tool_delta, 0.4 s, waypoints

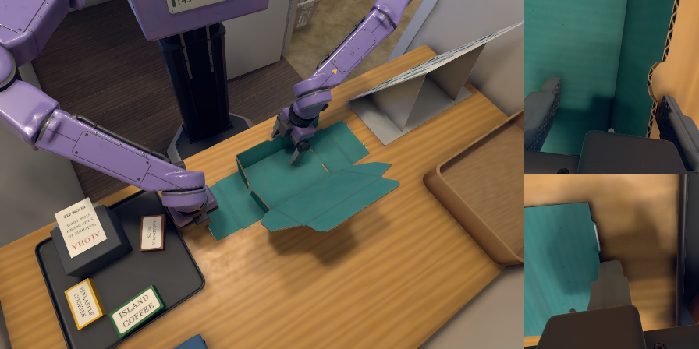R -108 698 196, 2 100 0, -83 2 -56, 0. L 115 697 417, -17 98 -11, -47 2 88, 94. Base. Camera 713, 6 90 42, 100 -7 0

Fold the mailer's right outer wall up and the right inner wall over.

R500493478526523506500 L499502509496501500501 B500500500
